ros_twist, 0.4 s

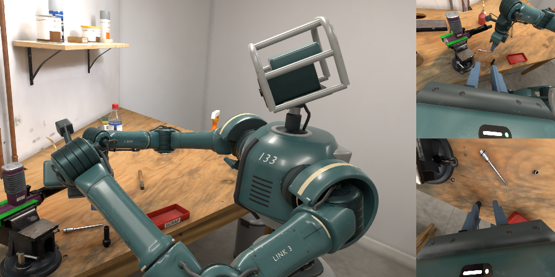R 497 -279 127, 1 -2 -100, -31 -95 2, 31. L 538 -12 320, 5 -84 -54, -100 -5 -1, 24. Base. Camera 499 706 636, -32 -90 -28, -95 31 8

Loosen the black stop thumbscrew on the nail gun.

right_twist: {linear: {x: 0.075, y: -0.130, z: 0.074}, angular: {x: 0.02, y: -0.14, z: -1.94}}
right_gripper: {position: 0.028}
left_twist: {linear: {x: 0.000, y: 0.000, z: 0.000}, angular: {x: 0.00, y: 0.00, z: 0.00}}
left_gripper: {position: 0.024}
cmd_vel: {linear: {x: 0.000, y: 0.000}, angular: {z: 0.000}}
